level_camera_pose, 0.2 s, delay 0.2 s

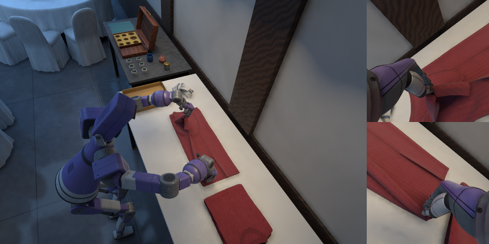R 193 1361 740, -34 93 -14, 86 36 36, 0, tips 17 37 126, 22 52 126, 9 53 126, -12 47 122. L 80 1292 1209, -10 99 -5, -92 -12 -38, 0, tips 15 -38 124, 21 -50 126, 5 -49 125, -13 -47 122. Base. Camera 1416, 3 75 66, 100 -4 0
R548840435466593486586536536000t500500500i500500500m500500500r500500500 L520823552490599495408488462000t500500500i500500500m500500500r500500500 B500500500

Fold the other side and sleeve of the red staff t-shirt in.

R550843436462591484584542535000t505546473i497473486m496486493 L527834555489599495408488462000t506459476i497526486m500512493
